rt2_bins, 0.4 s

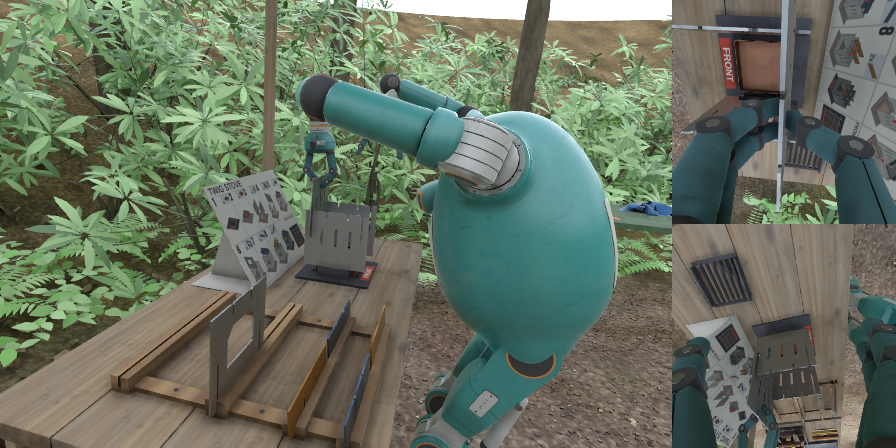R 425 -352 343, 0 20 -98, -100 0 0, 126, tips 0 -75 146, 12 74 147, -12 74 147. L 495 -49 263, -8 -2 -100, 98 18 -8, 0, tips 0 7 144, 12 -7 146, -12 -7 146. Base. Camera -19 989 448, 39 -88 -25, -91 -42 6

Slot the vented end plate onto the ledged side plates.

0 128 128 128 128 128 128 0 128 128 128 128 128 128 128 128 128 128 128 100 128 128 128 255 128 128 128 128 128 128 128 128 128 128 128 128
